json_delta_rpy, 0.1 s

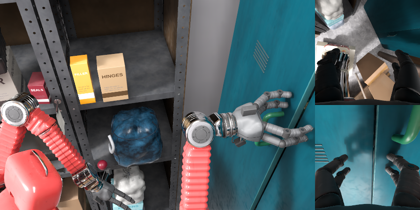R 540 -594 1520, 66 -75 5, 75 67 -1, 92, tips 18 -54 147, 18 54 147, -18 54 147, -18 -54 147. L 340 -116 857, 23 -35 -91, 16 -91 39, 126, tips 18 74 147, 18 -74 147, -18 -74 147, -18 74 147. Camera -54 -607 2084, 56 39 -72, 57 -82 -1

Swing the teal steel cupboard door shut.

{"right": {"position": {"x": 4.2, "y": -4.5, "z": -1.7}, "rotation": {"roll": 0.0, "pitch": 0.2, "yaw": -0.4}}}
